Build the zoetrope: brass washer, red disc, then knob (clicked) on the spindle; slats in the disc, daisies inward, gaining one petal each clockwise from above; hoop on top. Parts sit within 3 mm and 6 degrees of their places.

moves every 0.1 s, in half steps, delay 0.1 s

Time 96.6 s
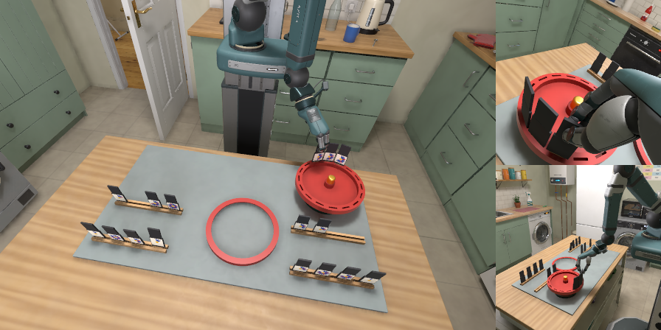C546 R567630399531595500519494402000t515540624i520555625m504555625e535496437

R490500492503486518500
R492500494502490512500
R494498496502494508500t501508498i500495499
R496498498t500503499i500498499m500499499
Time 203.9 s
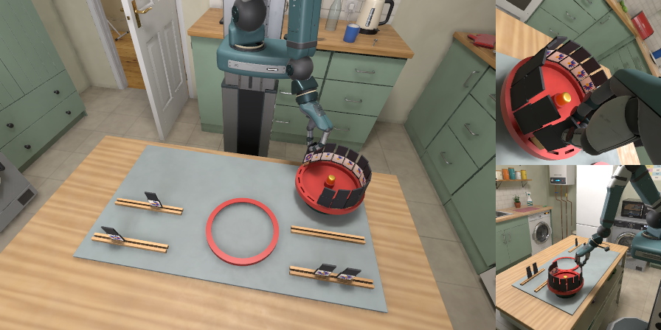C546 R557626394491599487564496423000t515540624i521555626m504553625e529490442

R508502508
R508500510500500498500
R510500508502500498500
R510498508502500498500
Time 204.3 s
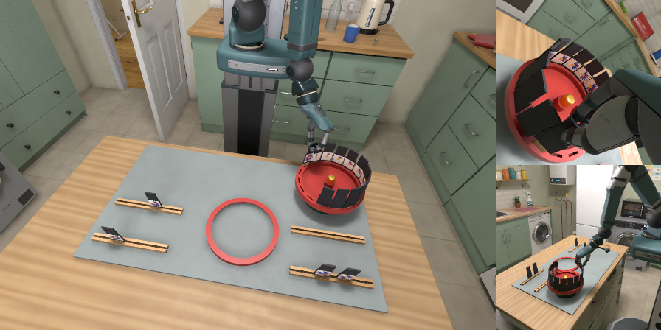C546 R559627395493599487564495423000t515539624i521555626m504552625e530491441

R510494506
R506488504500500498500
R502482502
R500486502
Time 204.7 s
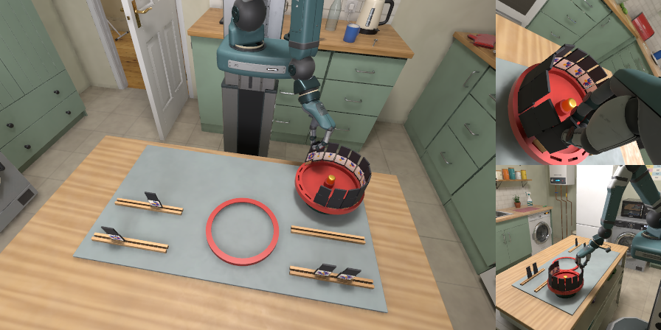C546 R561625396494599488564495423000t515539624i521555626m504552625e530489444

hold
hold
hold
R498502496504502502500
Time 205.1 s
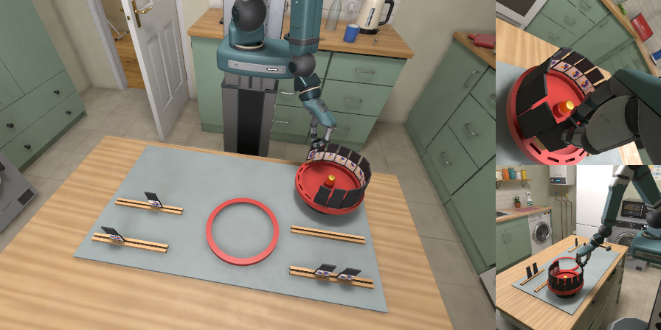C546 R561624396494599488564495423000t515539624i521555626m504552625e529489444

R494504492508504504500
R496504492
R498504496
R500506500
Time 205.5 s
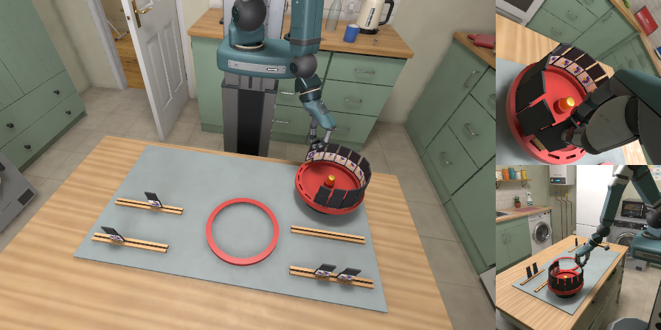C546 R560625395492599492562498422000t515539624i521555626m504552625e529489444

R500508500
R500508500
R500510500
R500510500
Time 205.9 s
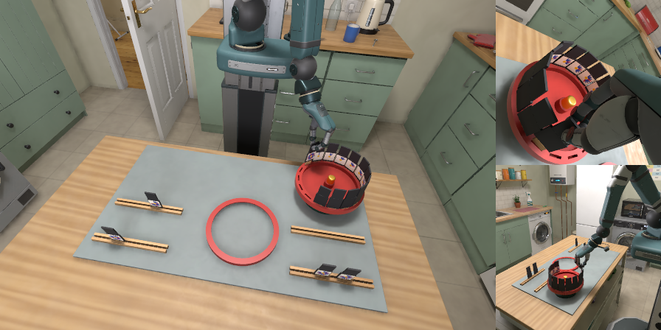C546 R560626395492599492562498422000t515539624i521555626m504552625e530490442

R500510500
hold
hold
R498500500
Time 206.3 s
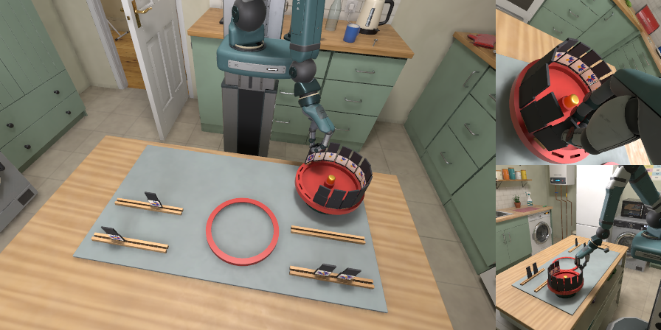C546 R560628395492599492562498422000t515539624i521554625m504553625e531491441

hold
hold
hold
R500500500
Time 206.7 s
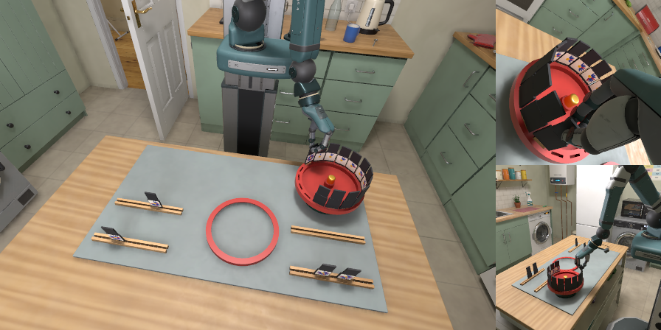C546 R560628395492599492562498422000t515539624i521554625m504553625e531491441

hold
hold
R500506500
R500512500502502500500t499511496i500495498
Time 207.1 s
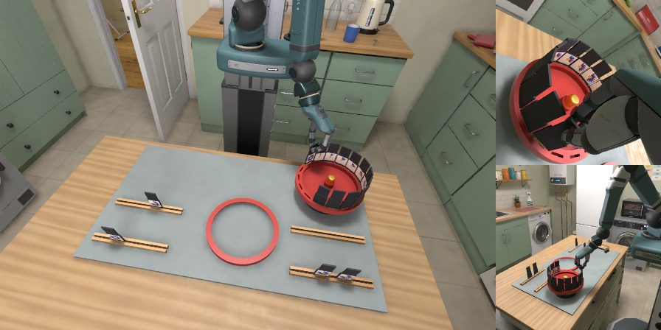C546 R560628395492599492562498422000t515539624i521554625m504553625e531491441

R502510500502504498500
R504504502504506496500
R508502506506510494500
R510500506508512492500
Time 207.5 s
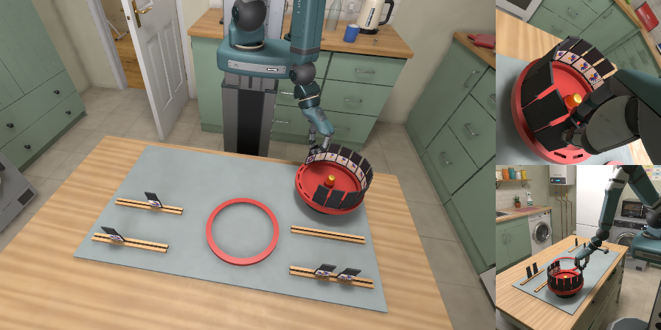C546 R561630395493600493560499420000t515539624i521554625m504553625e532493440

R514500506508514490500
R514500506508516488500
R514502506508516490500
R512502506508512492500
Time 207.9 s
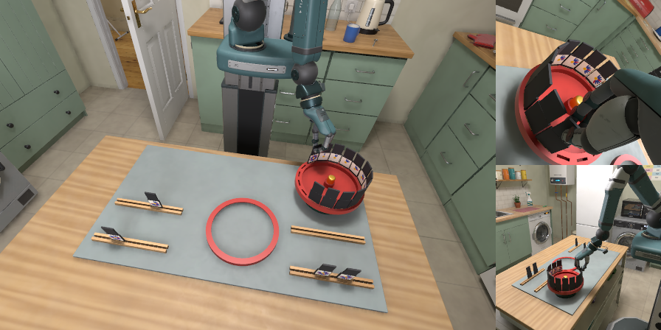C546 R563630397500600499552499415000t515539624i521555625m504552625e532493440

R508500504504510494500
R506500502502506494500t500509497i499496498m500496498
R504500502t500503499i500499499m500499499
Rt500499500i500501500m500501500
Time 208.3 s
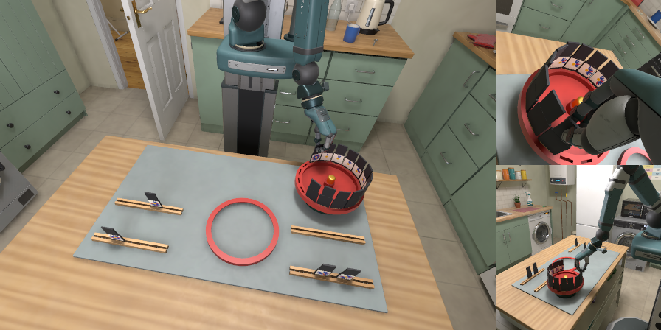C546 R565630397506600503546500411000t515539624i521555625m504552625e533493440

R500500500502500500500t500497500i500503500m500503500
R500500500t500495500i500505500m500505500
Rt500492500i500508500m500510500
Rt500494500i500505500m500508501
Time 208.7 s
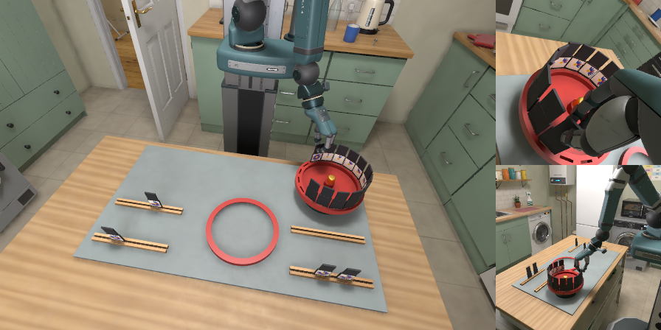C546 R566630397506600503545500411005t515537624i521558625m504555625e533493440

Rm500505501
hold
hold
R500484500
